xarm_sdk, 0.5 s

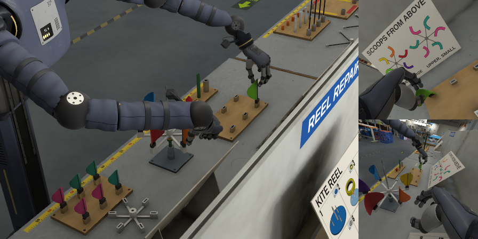R 574 -45 209, -40 15 -90, 34 94 0, 33, tips 15 23 124, 24 70 125, 6 70 125, -10 40 66, -21 39 59. L 653 475 122, 0 0 -100, -96 27 0, 15, tips 15 -32 124, 24 -62 126, 7 -62 125, -10 -41 66, -22 -39 60. Base. Camera 983 -1290 1139, -29 78 -55, 95 31 -5
right.set_servo_cartesian([573.6, -44.7, 209.4, 180.0, -25.3, 160.1])
right.set_gripper_position(290)
right.move_thumb(15.2, 22.7, 124.1)
right.move_index(23.8, 70.4, 125.1)
right.move_middle(6.0, 70.3, 124.9)
right.move_ring(-9.7, 40.4, 65.6)
right.move_little(-21.3, 39.2, 59.1)
left.set_servo_cartesian([652.5, 475.1, 121.6, 179.9, -0.1, -105.4])
left.set_gripper_position(137)
left.move_thumb(15.1, -31.5, 124.0)
left.move_index(23.7, -61.9, 125.7)
left.move_middle(6.6, -62.0, 125.2)
left.move_ring(-9.7, -40.5, 65.8)
left.move_little(-21.5, -39.4, 59.6)
base.move(0.0, 0.0, 0.0)

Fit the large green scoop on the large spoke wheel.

right.set_servo_cartesian([573.8, -44.9, 209.3, 180.0, -25.3, 160.1])
right.set_gripper_position(293)
right.move_thumb(15.3, 22.4, 124.2)
right.move_index(23.8, 70.6, 125.2)
right.move_middle(6.0, 70.5, 124.9)
right.move_ring(-9.7, 40.5, 65.5)
right.move_little(-21.1, 39.2, 59.0)
left.set_servo_cartesian([653.3, 474.1, 100.9, 179.8, 0.0, -105.4])
left.set_gripper_position(139)
left.move_thumb(15.1, -31.2, 124.0)
left.move_index(23.7, -62.1, 125.7)
left.move_middle(6.6, -61.9, 125.3)
left.move_ring(-9.7, -40.8, 65.1)
left.move_little(-21.4, -39.5, 59.6)
